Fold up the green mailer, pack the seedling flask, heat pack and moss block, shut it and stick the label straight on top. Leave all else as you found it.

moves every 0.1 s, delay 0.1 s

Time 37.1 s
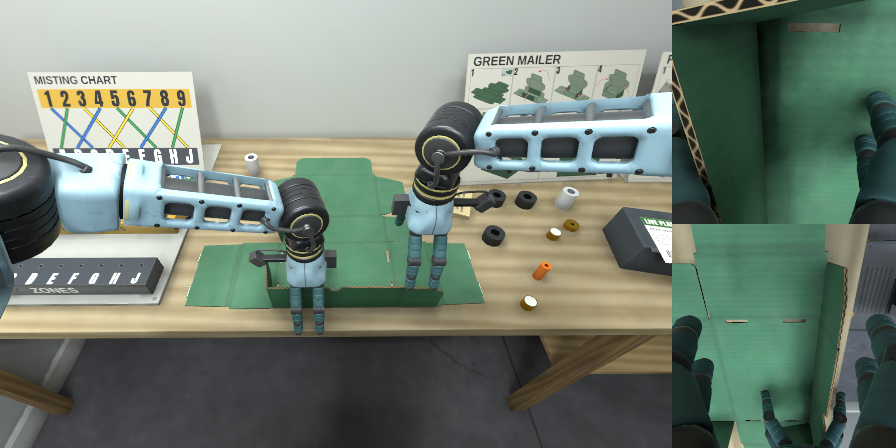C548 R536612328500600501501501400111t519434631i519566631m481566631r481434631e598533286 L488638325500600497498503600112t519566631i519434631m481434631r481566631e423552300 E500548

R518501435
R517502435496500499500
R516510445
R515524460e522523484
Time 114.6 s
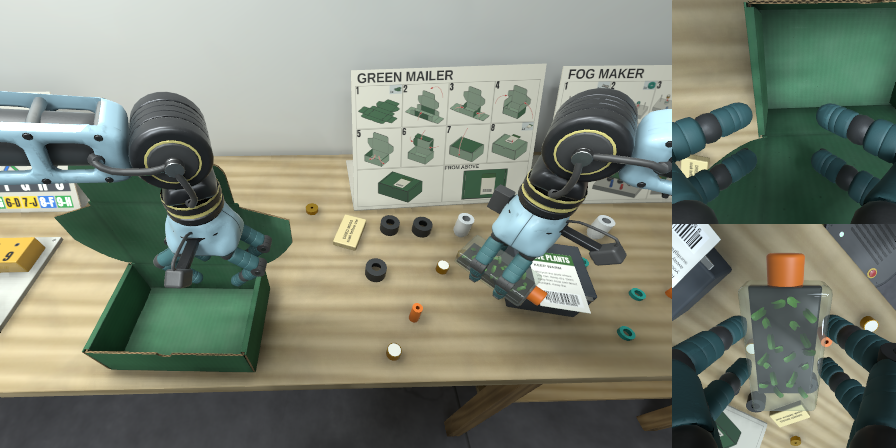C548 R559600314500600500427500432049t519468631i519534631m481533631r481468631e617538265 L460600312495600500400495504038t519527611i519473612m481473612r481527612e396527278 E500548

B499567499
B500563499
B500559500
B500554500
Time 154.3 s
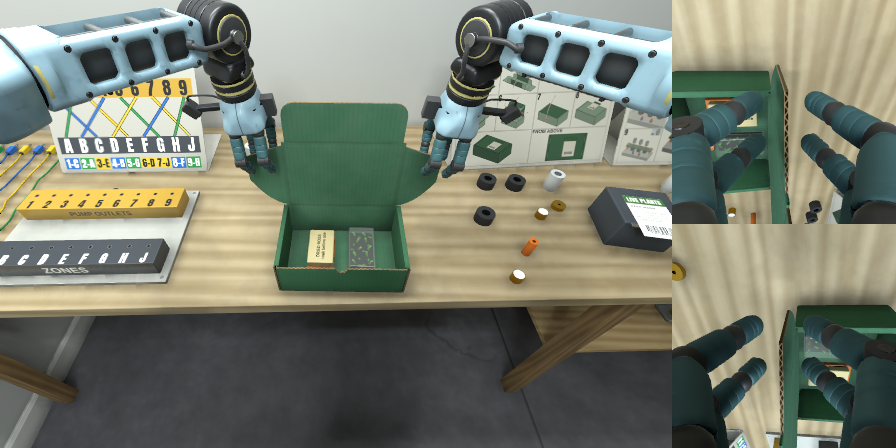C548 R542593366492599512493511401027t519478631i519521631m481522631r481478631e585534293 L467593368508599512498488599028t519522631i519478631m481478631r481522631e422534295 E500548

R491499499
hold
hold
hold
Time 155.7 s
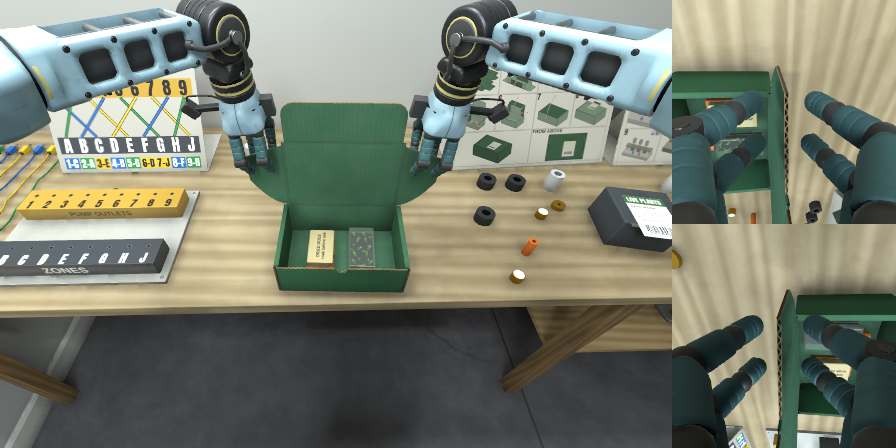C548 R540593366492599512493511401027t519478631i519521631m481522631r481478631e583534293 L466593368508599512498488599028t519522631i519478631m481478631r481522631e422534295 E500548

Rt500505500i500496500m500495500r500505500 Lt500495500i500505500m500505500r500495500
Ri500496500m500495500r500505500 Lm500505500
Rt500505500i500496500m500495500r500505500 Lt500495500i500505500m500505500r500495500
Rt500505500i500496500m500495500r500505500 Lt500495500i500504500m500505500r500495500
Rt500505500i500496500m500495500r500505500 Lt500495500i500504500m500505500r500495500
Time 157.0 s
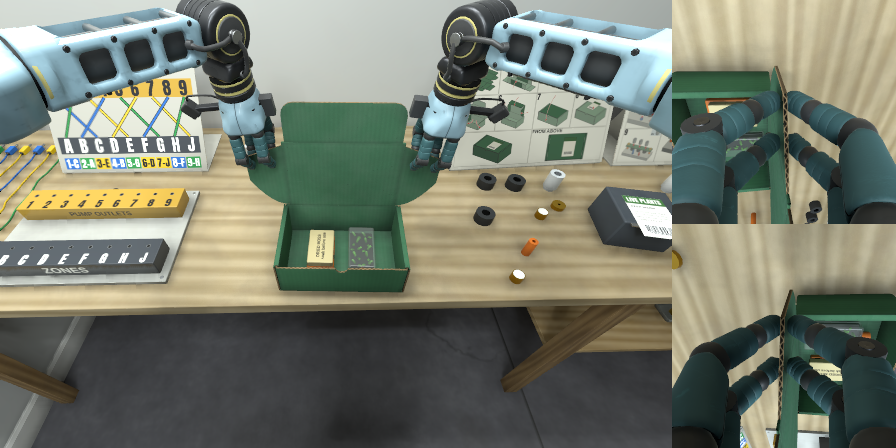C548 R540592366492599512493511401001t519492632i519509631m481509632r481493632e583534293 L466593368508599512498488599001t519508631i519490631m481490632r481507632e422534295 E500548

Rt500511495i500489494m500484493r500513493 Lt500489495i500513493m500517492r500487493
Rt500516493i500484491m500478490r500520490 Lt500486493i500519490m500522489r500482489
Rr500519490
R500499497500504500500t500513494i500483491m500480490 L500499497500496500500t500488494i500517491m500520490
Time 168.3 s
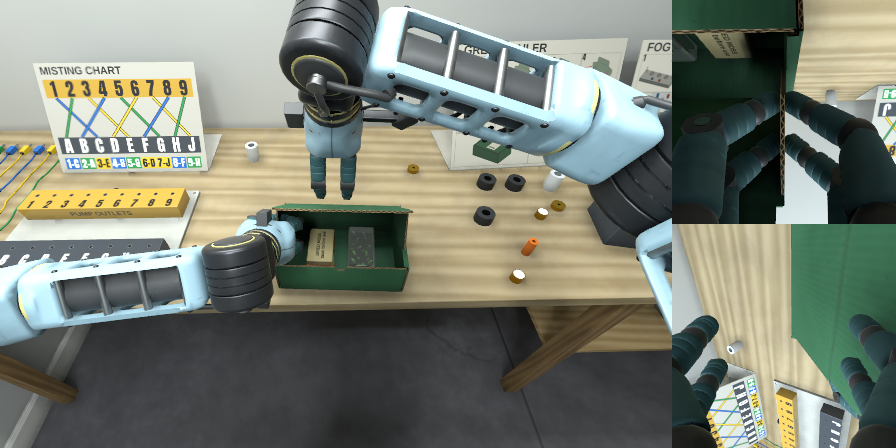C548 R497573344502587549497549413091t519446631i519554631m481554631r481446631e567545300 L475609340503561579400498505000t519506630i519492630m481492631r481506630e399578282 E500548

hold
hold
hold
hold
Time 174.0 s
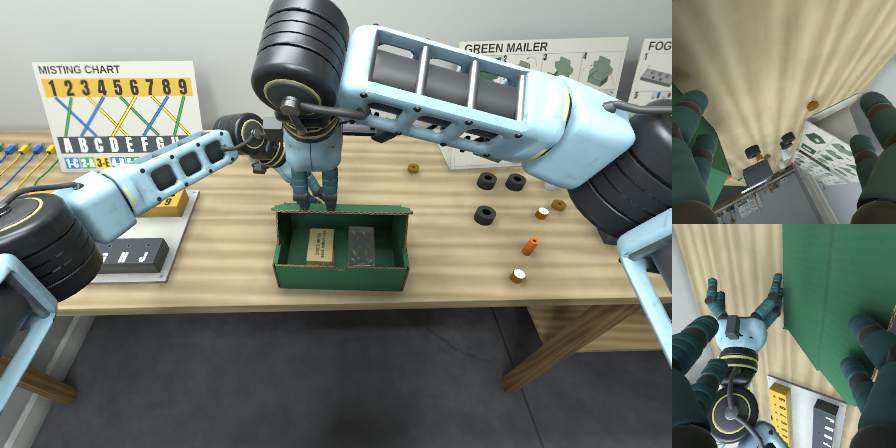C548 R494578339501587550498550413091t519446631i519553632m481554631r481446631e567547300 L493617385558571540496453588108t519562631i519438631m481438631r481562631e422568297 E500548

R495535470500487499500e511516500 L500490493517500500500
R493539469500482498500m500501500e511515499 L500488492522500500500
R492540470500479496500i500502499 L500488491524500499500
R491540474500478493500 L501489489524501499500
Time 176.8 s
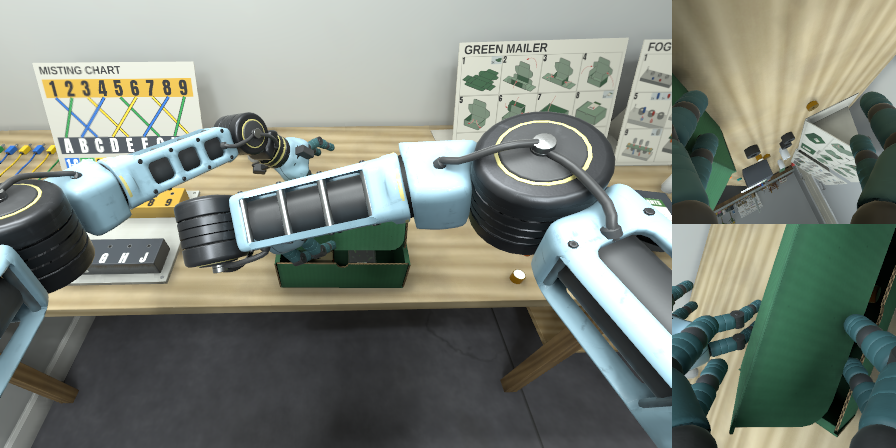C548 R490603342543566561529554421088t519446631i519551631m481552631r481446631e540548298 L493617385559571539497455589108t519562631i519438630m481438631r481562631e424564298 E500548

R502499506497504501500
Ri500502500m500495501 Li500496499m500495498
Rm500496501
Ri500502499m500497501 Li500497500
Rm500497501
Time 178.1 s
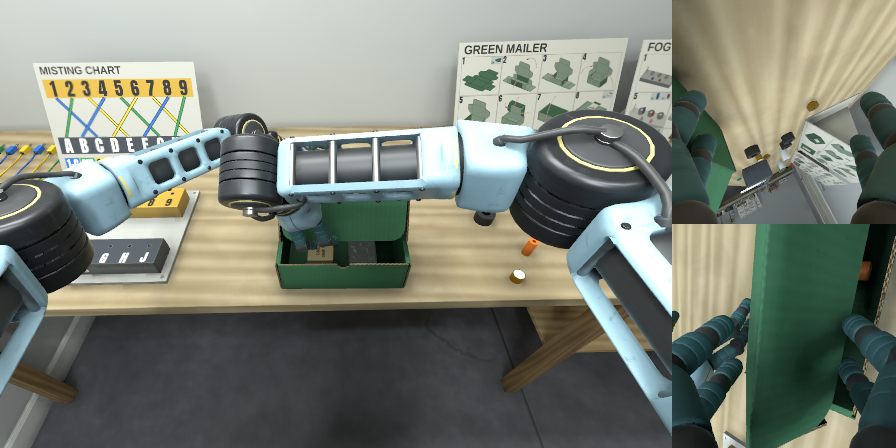C548 R493603343521585548509547412072t519458631i519546632m481548631r481460631e555548301 L493617385558571539496455589108t519562631i519438631m481438631r481562631e423564298 E500548

R506499499491500519500r500501501
R506499500490500519500
R505500500488500517500 Lm500495499
R503501501487500511500t500507499i500493499m500490499r500506499
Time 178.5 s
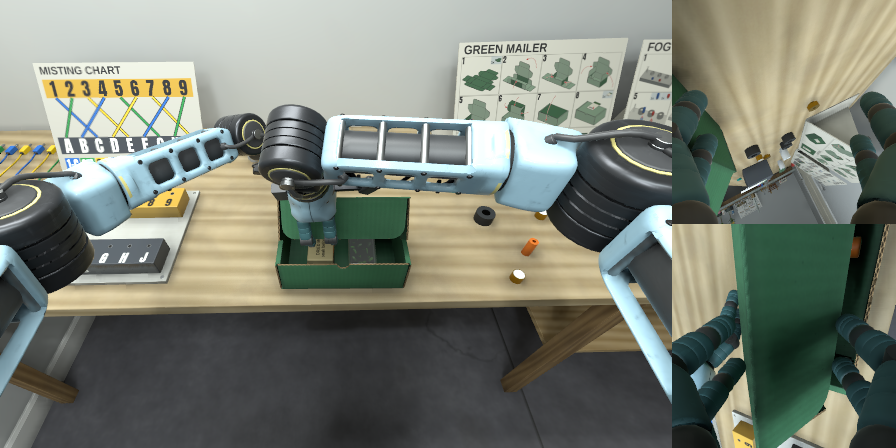C548 R494603343503593537500537407070t519458631i519545632m481546632r481461632e565551301 L493617385558572538496455589108t519562631i519438631m481438631r481562631e423564298 E500548

R502506500487500505500t500507500
R501511499488500502500t500506500i500493499m500490499r500507499
R500517495t500503500i500494500
R500522490497500500500t500502500
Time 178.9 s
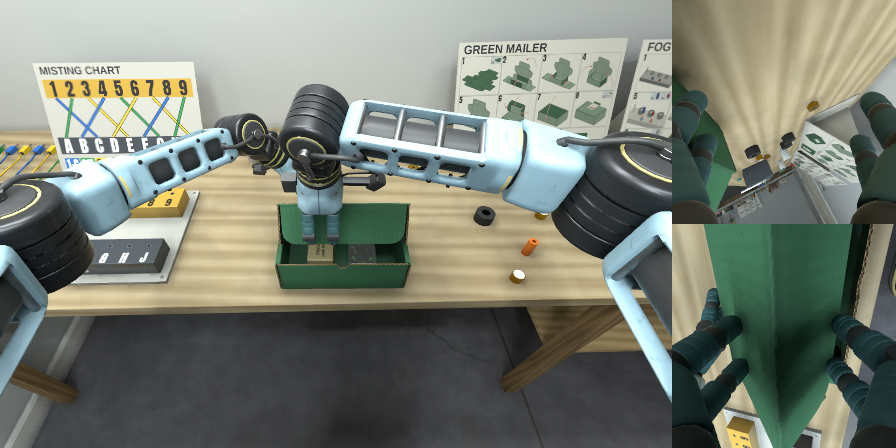C548 R494606342500597526499526403060t519464631i519540631m481540631r481466631e566554301 L493617385558571539496455589108t519562631i519438631m481438631r481562631e423564298 E500548

R501523487498499500500i500496500
R501520487495499500500
R501515489488500500500t500499500i500499500m500498500r500500501
R501510490483500500500t500498500i500501500m500499500r500498500
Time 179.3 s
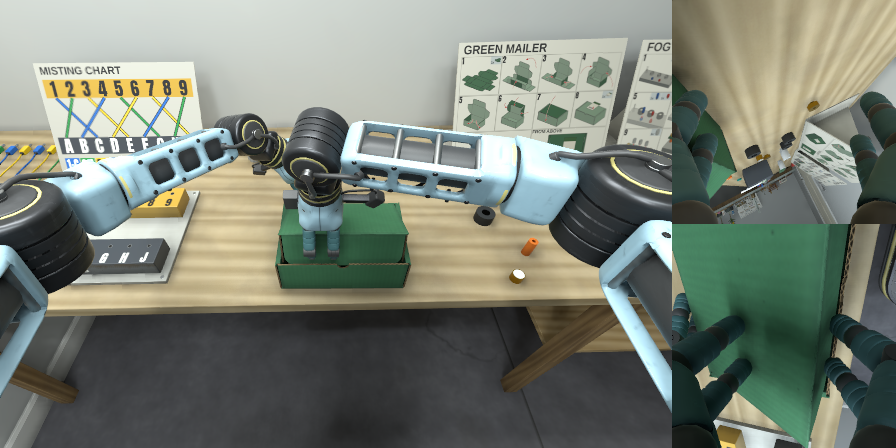C548 R494612339500598521500521402058t519465631i519539632m481539631r481466631e566557301 L493617385558572538496455589108t519562631i519438631m481438631r481562631e423564298 E500548

R500508491481500500500i500503500m500502500r500497500 Lm500495498
R500509491484500500500t500500501i500498500m500497500r500499500
R500512491489500500500t500501500i500498499m500498500
R500512493494500500500t500501500
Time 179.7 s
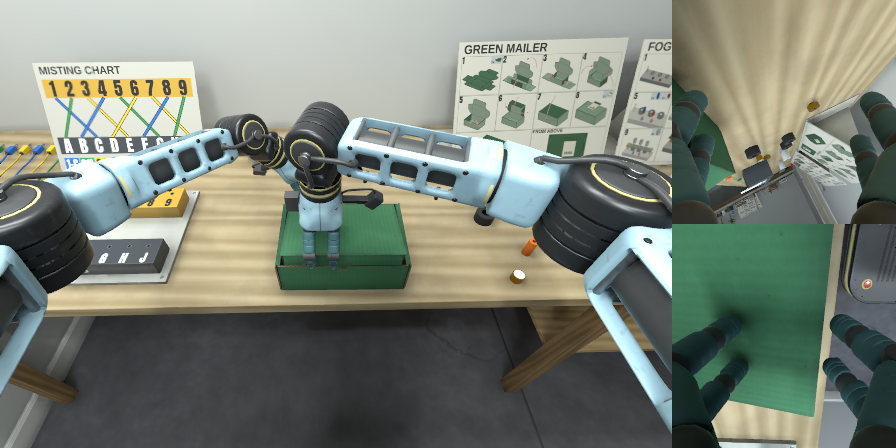C548 R494615336500600502500502400061t519462631i519539631m481538631r481463631e563560300 L493618384558572538497455589108t519562631i519438631m481435630r481562631e423564298 E500548

R501511495i500499500 Lm500499499
R501509497i500501500
R501506498 Lm500501500
Rr500500501
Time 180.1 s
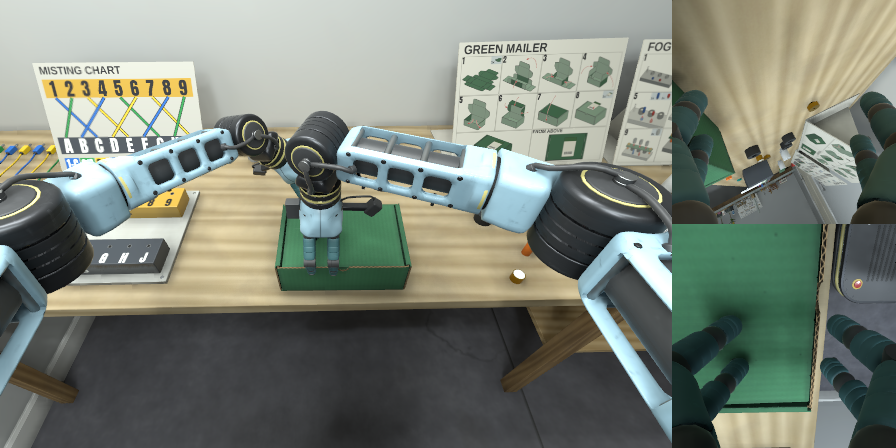C548 R494618335500600500500500400059t519463631i519538631m481537631r481463631e563561300 L493617385558571539497455589108t519562631i519438631m481435630r481562631e423564298 E500548

Ri500501500m500501500r500499500 Lm500502501
Lm500502501
Lm500502501
hold
R501501499i500501500 L500499499
R501495499 L500497501
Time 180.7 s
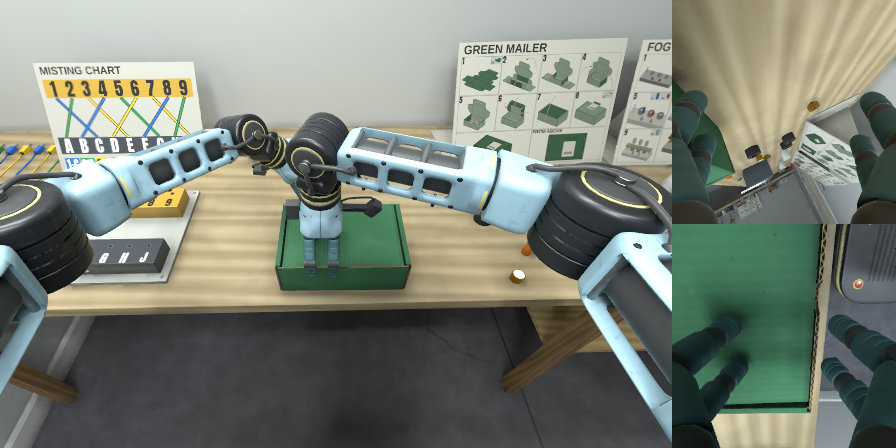C548 R494618335500600501500501400060t519463631i519539631m481538631r481463631e563561301 L493617385558571539497455589108t519562631i519438631m481438631r481562631e423564298 E500548

R502487499 L498493503500499500500
R507475499501500500500 L494483504
R516468497503501500500t500499500i500498500r500499500 L488472504
R529470495507501499500 L483460502
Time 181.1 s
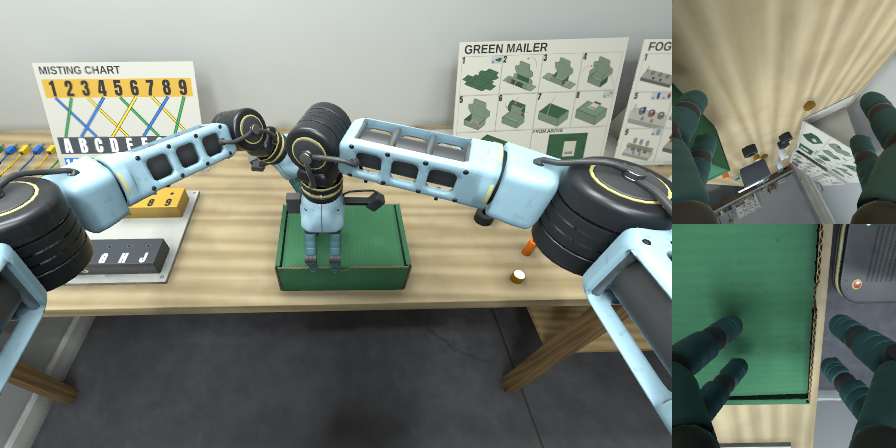C548 R496612335500600502500502400060t519463631i519540631m481538631r481463631e566558300 L491613386558571539496455589108t519562631i519438631m481438631r481562631e422562298 E500548

R527481495506501499500 L486467500
Ri500499500
hold
hold
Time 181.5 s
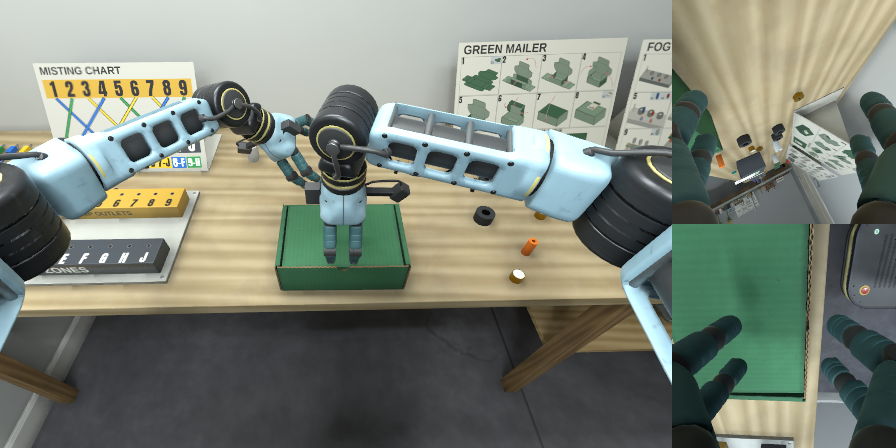C548 R503607334500600507499507400059t519462631i519538631m481538631r481462631e572556300 L488605387558572539496455589108t519562631i519438631m481438631r481562631e419559298 E500548

hold
hold
R516497496504501500500 L498484498
R531495495507501499500 L495470498500501500500
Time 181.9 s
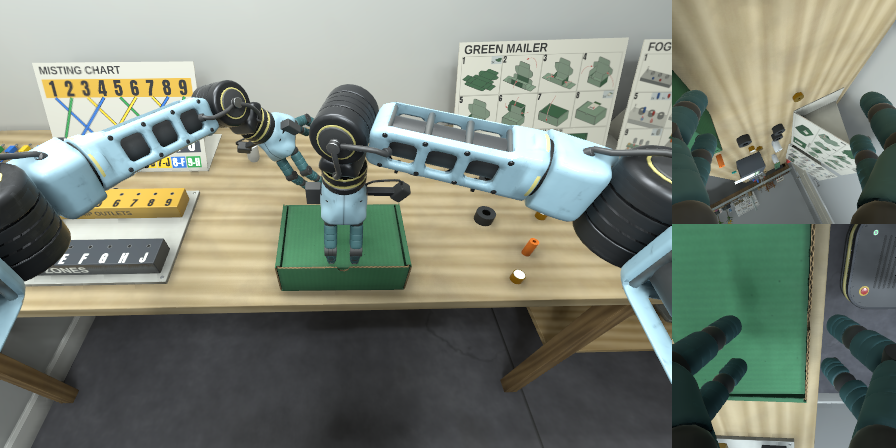C548 R504607334501600507499507400059t519462631i519538631m481538631r481462631e574556299 L488604387558571539496455589108t519562631i519438631m481438631r481562631e420558297 E500548

R543493494510501499500 L493458498
R547492493511501499500 L493457497
R553492493512502499500 L495462498500501501500
R559493492514502498500 L497470499
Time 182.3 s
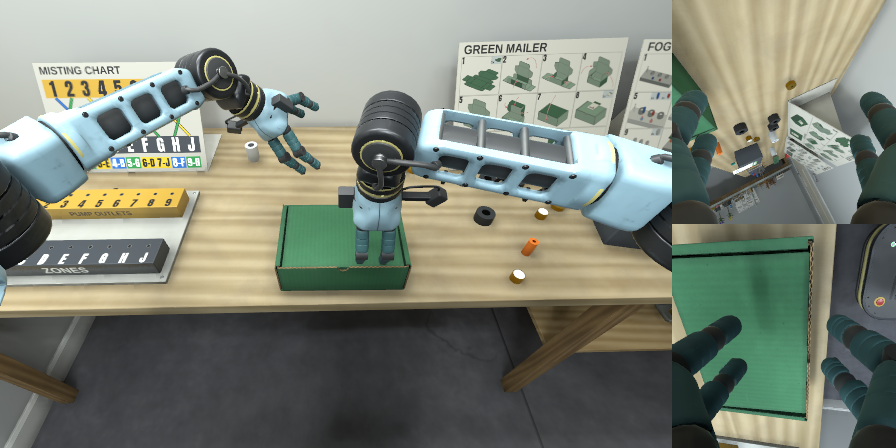C548 R519605332502598520497520402059t519462631i519538631m481538631r481462631e589554294 L485591387558572538497455589108t519562631i519438631m481438631r481562631e417553297 E500548

R564494492514503498500 L499481499
R566494491515503498500
R566493491515503498500
R565493491515502498500
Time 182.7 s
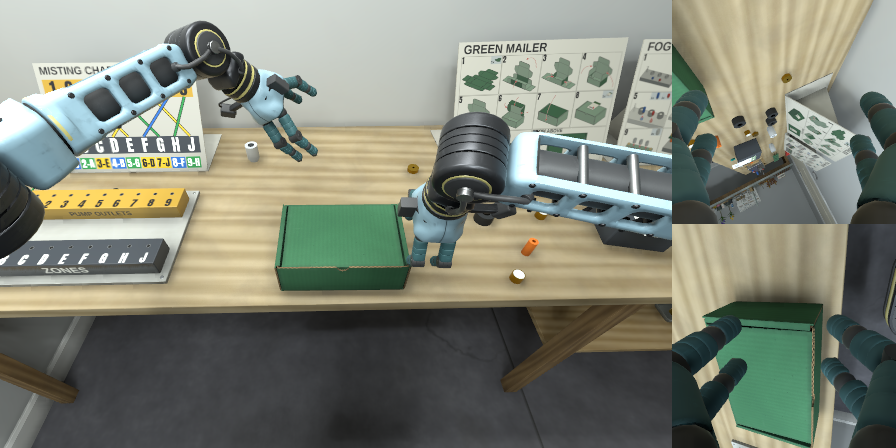C548 R540603330504593537495537407059t519462631i519538631m481538631r481462631e608554280 L485586387558572538497455589108t519562631i519438631m481438631r481562631e418550297 E500548

R562493492514502498500
R558494493513502498500
R546496494510502498500
R532497495507502498500
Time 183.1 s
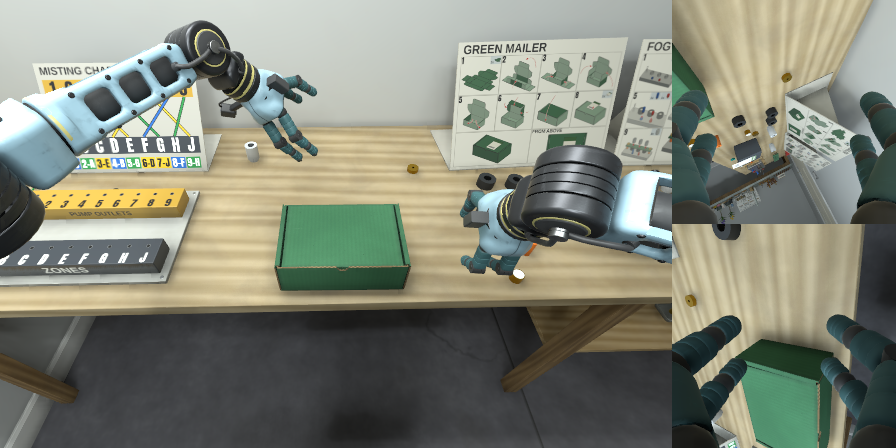C548 R560601329506586551493552415059t519462631i519538631m481538631r481462631e621555260 L485586387558572538497455589108t519562631i519438631m481438631r481562631e418551297 E500548

R517498497
R507499498502500499500
hold
R500499499
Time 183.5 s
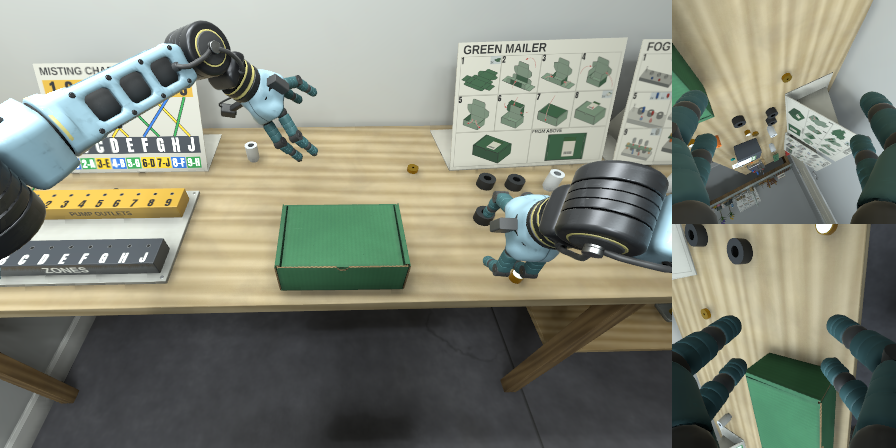C548 R564600328507584554493555417059t519462631i519538631m481538631r481462631e624555255 L485586387558572538497455589108t519562631i519438631m481438631r481562631e418551297 E500548

hold
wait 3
R498499499
hold
hold
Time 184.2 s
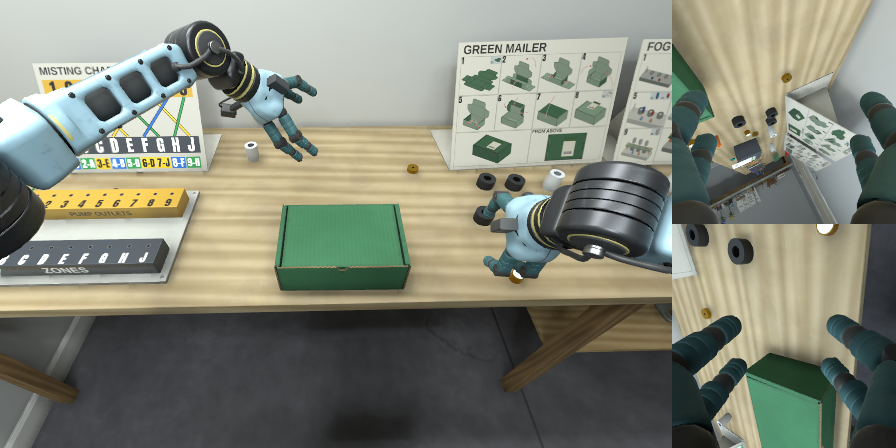C548 R564600328507584554494555417059t519462631i519538631m481538631r481462631e623555255 L485586387558572538497455589108t519562631i519438631m481438631r481562631e418551297 E500548

hold
R499500499
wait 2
B503498500
B513493500
B525488500
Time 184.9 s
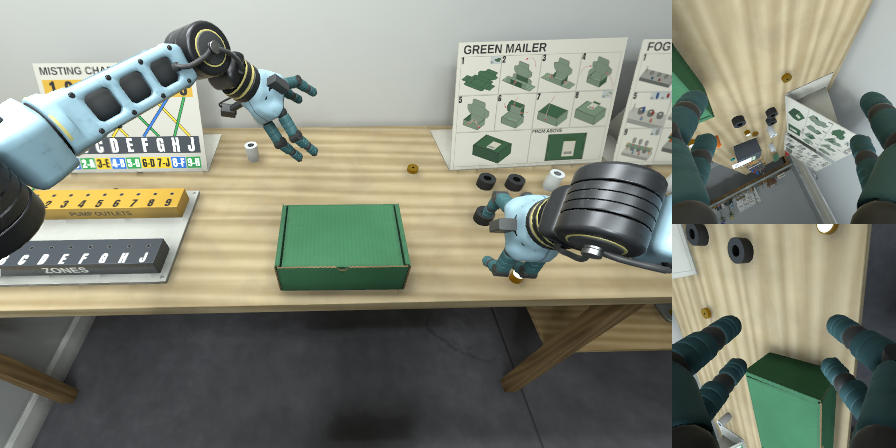C548 R564600329507583555494555417059t519462631i519538631m481538631r481462631e624555257 L485586387558572538497455589108t519562631i519438631m481438631r481562631e419551299 E500548

B532485500
B529486500
B519490500
hold
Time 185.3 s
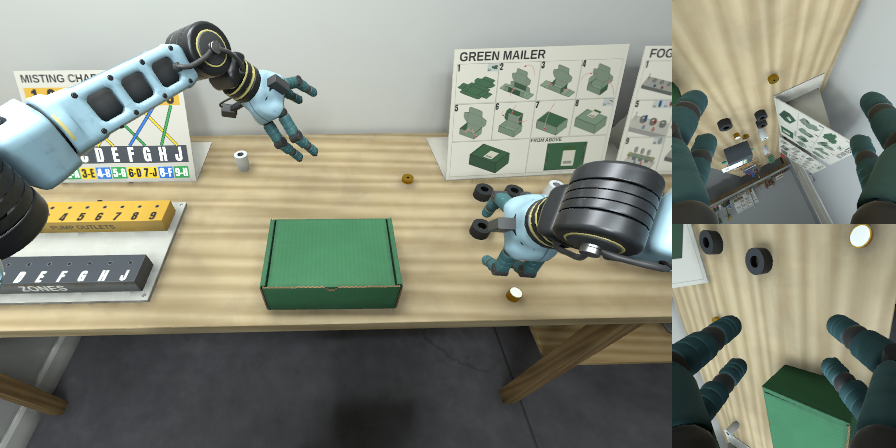C549 R564601328507584554493554416059t519462631i519538631m481538631r481462631e623555254 L485587386558572537497456590108t519562631i519438631m481438631r481562631e417550296 E500548

hold
hold
hold
hold
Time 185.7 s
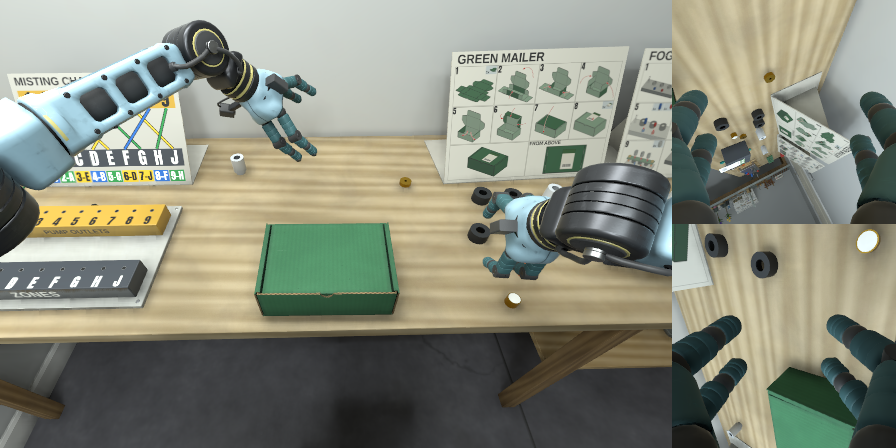C548 R564599328507583555494555417059t519462631i519538631m481538631r481462631e624555257 L485586387558572538497454589108t519562631i519438631m481438631r481562631e418551299 E500548

hold
hold
hold
hold
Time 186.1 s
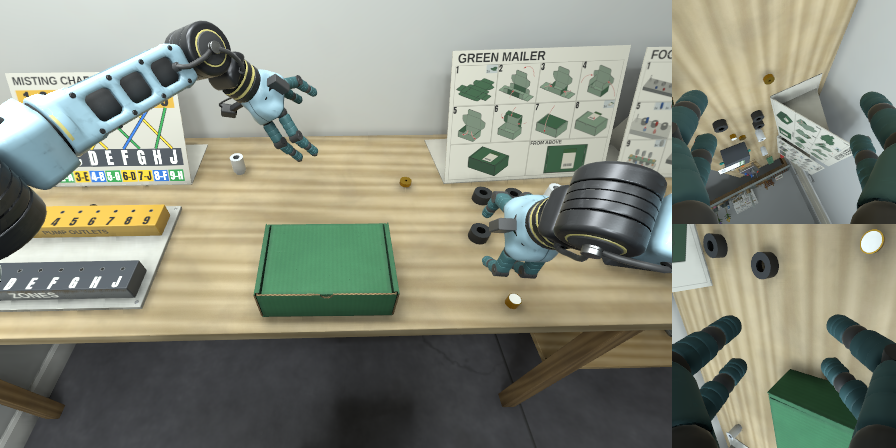C548 R564600328507584554494555417059t519462631i519538631m481538631r481462631e623555255 L485586387558572538497455589108t519562631i519438631m481438631r481562631e418551297 E500548

hold
hold
E498499
E481494
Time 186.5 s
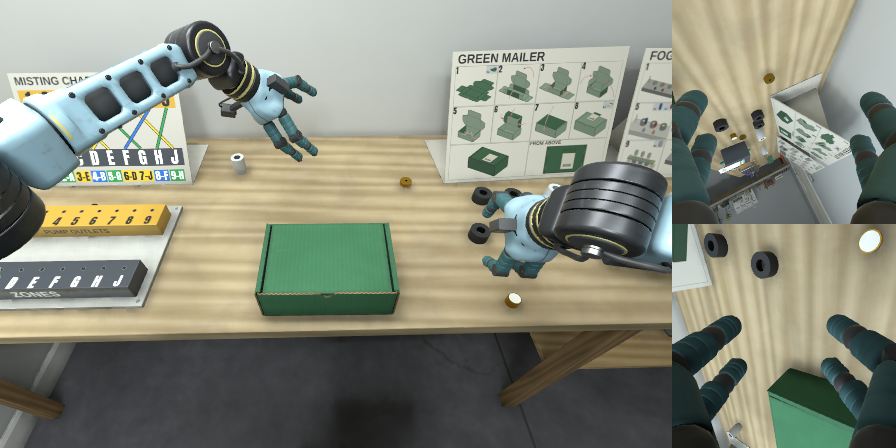C548 R564600328507584554494555416059t519462631i519538631m481538631r481462631e623555255 L485586387558572538497455589108t519562631i519438631m481438631r481562631e418551297 E500548

E452484
E417473
E390464
E378460
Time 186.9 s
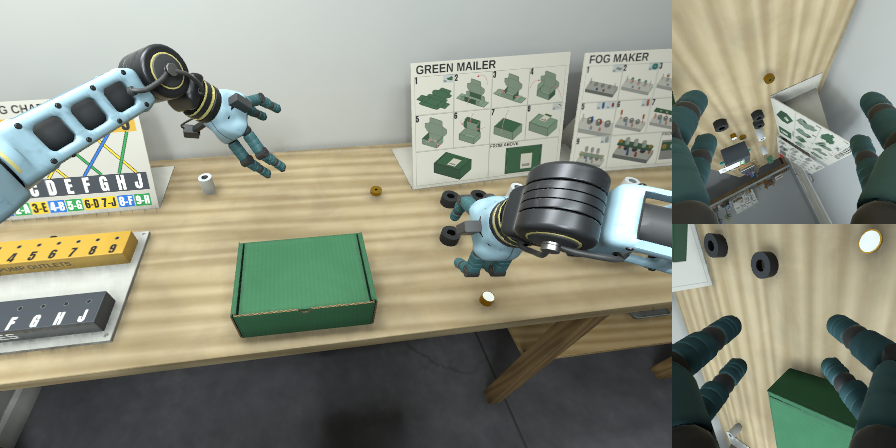C543 R535602341492584554516555418059t519462631i519538631m481538631r481462631e612557287 L443588376546572552474455585108t519562631i519438631m481438631r481562631e402553272 E484543

E385462
E410470
L500499498 E445482
hold
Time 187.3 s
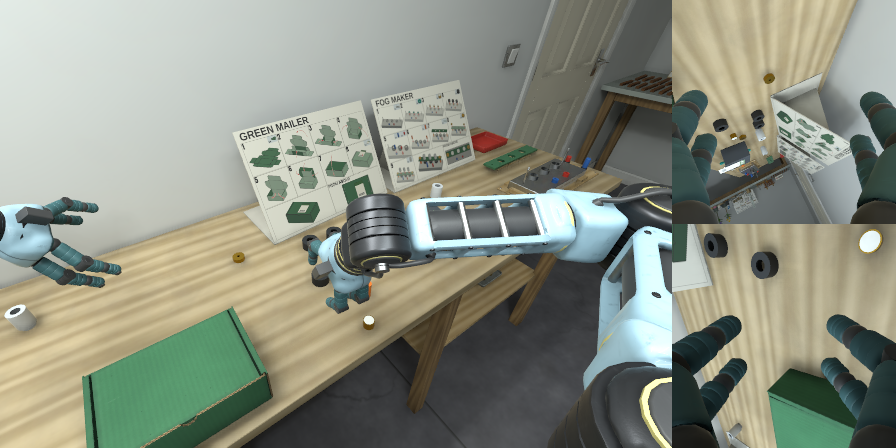C535 R486605344471584547548555431059t519462631i519538631m481538631r481462631e578560326 L387591339521572566441455567108t519562631i519438631m481438631r481562631e393556227 E460535

hold
hold
hold
hold
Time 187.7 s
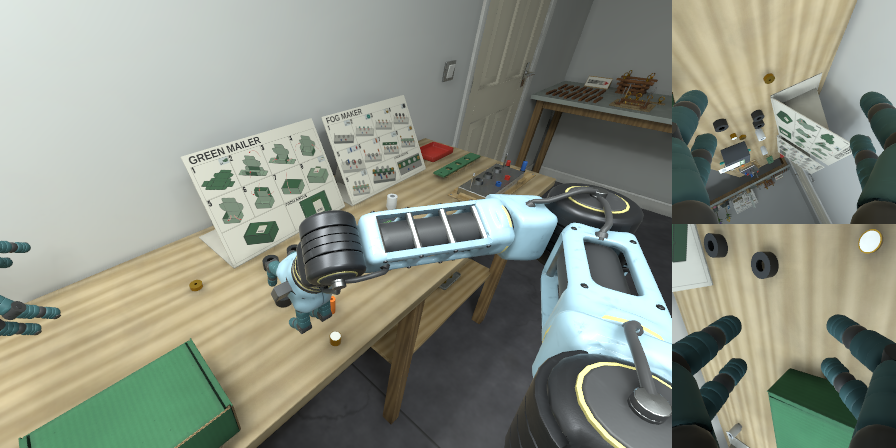C535 R482606344470584546550555433059t519462631i519538631m481538631r481462631e575560328 L384592335518572567439455565108t519562631i519438631m481438631r481562631e393556224 E459535

hold
R504499504501500500500t500508500i500492500m500492500r500508500 Lt500491500i500508500m500509500r500491500
R509498511502500501500t500512500i500488500m500488500r500512500 Lt500487500i500512500m500512500r500488500
R517497523503501502500t500512500i500488500m500488500r500512500 Lt500488500m500512500r500488500
R524496533504501503500t500512500i500488500m500488500r500512500 Lt500488500i500511500m500511500r500489500
R531495544505501504500t500502499i500496499m500496499r500504499 Lt500488500i500511500m500512500r500488500
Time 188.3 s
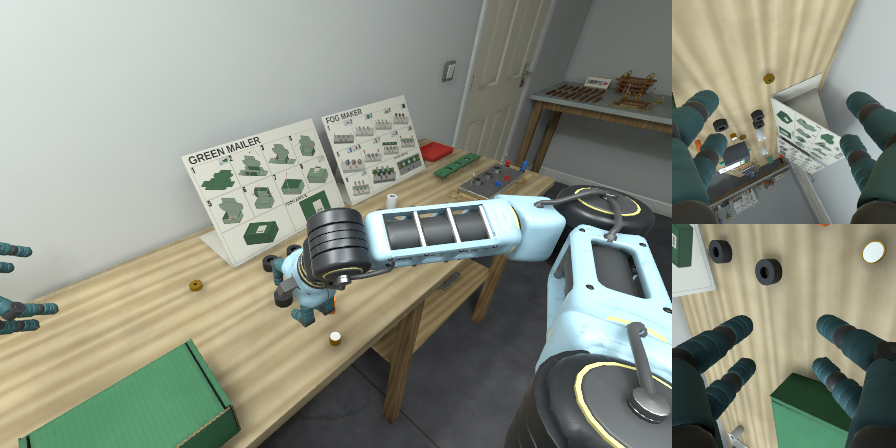C535 R485605349469582547549557434038t519474631i519528631m481527631r481472631e581560325 L384592335518572567439455565085t519549631i519448631m481449631r481551631e393556224 E459535

R536494550506501504500t500506499i500490498m500490498r500510498 Lt500488500i500511500m500512500r500488500
R538493554507501505500t500501500i500498500m500498500r500502500 Lt500488500i500511500m500512500r500488500
R539494554507501505500t500507499i500491498m500491498r500508498 Lt500488500i500511500m500512500r500488500
R541494551507501505500t500501501i500500501m500500501r500500501 Lt500488500i500511500m500512500r500488500
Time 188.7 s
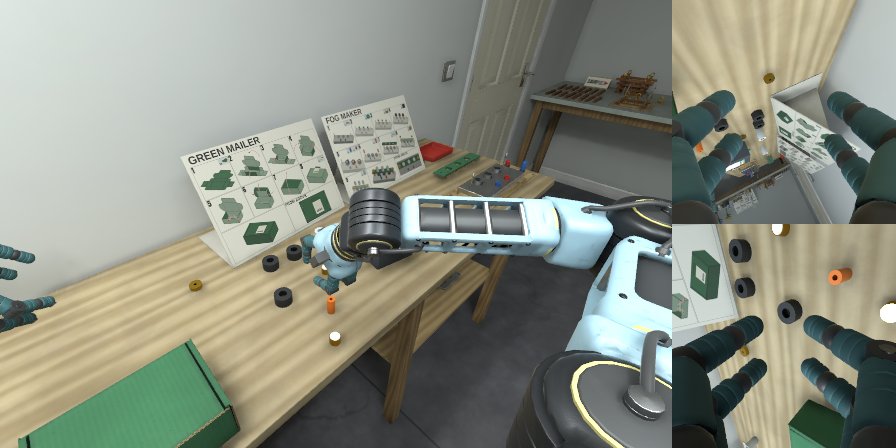C535 R497603366465578553546563437025t519479630i519520630m481520630r481479630e591559316 L384592335518572567439455565058t519535631i519460632m481462631r481538631e393556224 E459535

R544495547508502505500t500503499i500494499m500494499r500506499 Lt500488500i500512500m500512500r500488500
R549496539509502506500t500498501i500502501m500502501r500497501e523499472 Lt500490500i500512500m500512500r500488500
R555497531510502506500m500502501r500499501e524500466 Lt500495500i500513500m500511500r500493500
R560499522511502507500 Lt500497500i500506500m500506500r500494500
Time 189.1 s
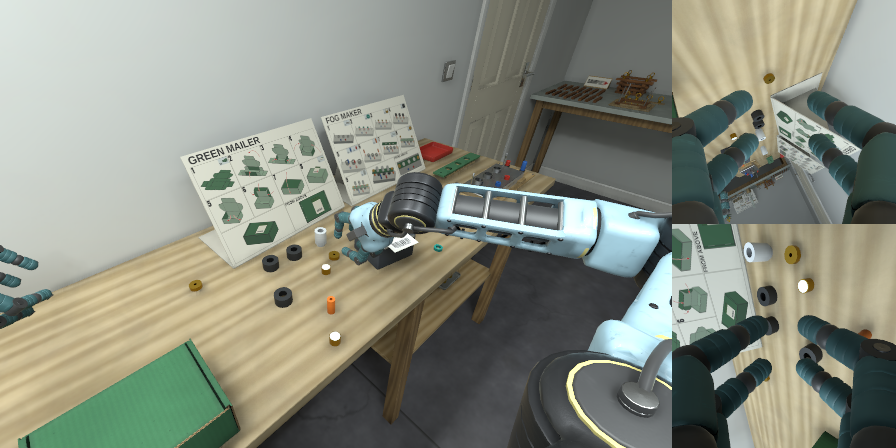C535 R514602383461569561540572443021t519480631i519518630m481518630r481481630e599558306 L384592335518572567439455565029t519521631i519475632m481477631r481523631e393556224 E459535

R563503516512502508500r500499501 Lt500499500m500502500r500498500
R563511512512502509500 Lt500495499i500506498m500505498r500493498
R560518511513503509500 Lt500499500i500502500m500501500r500499500
R555527511513503509500 Li500502500m500501500r500498500
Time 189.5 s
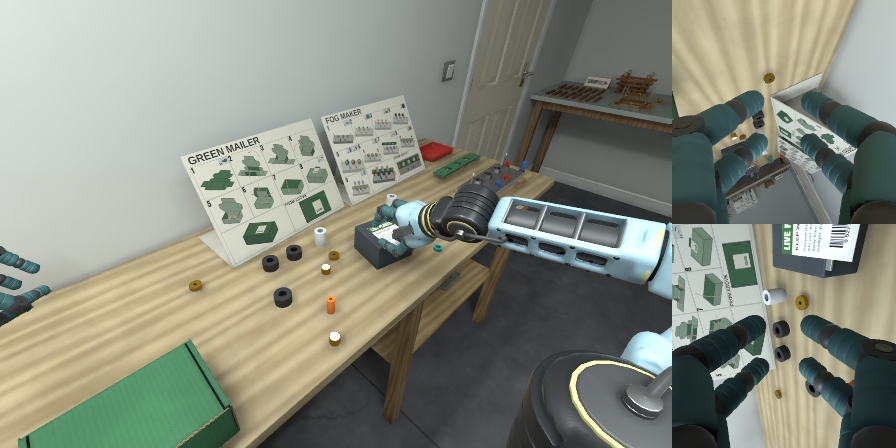C535 R532604389456558569532581452024t519480631i519520631m481520631r481480631e605557292 L383592335518572567439455565022t519518631i519480631m481481631r481519631e392556224 E459535

R548535510512503509500
R535539510510502507500
R523540510507501505500
R509537509504500503500
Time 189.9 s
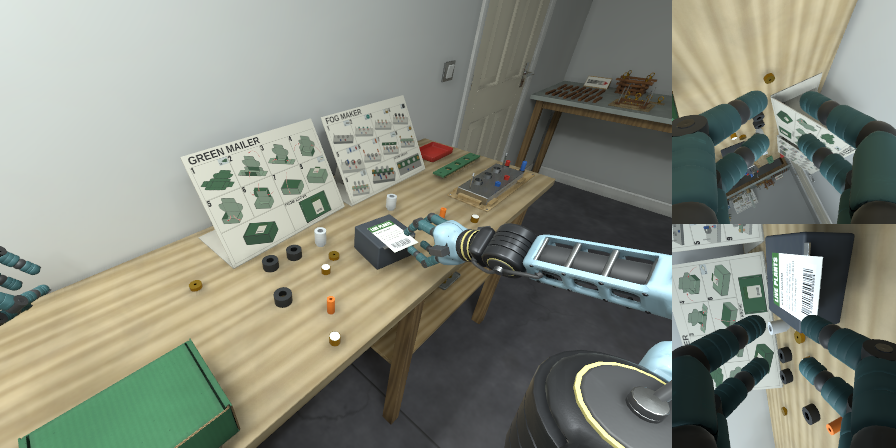C535 R547615393454544577523590463024t519480631i519520631m481520631r481480631e607564288 L383592335518572567439455565022t519519631i519481631m481481631r481519631e392556224 E459535

R501533509
R496524507
R496516504
R498508501
